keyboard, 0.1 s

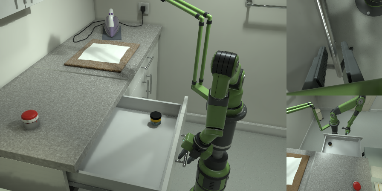R 170 825 790, -35 90 25, 88 40 -23, 30. Camera 844, 0 54 84, 100 0 0

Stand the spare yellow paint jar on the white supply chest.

> d1 r6 s2 k1 l2
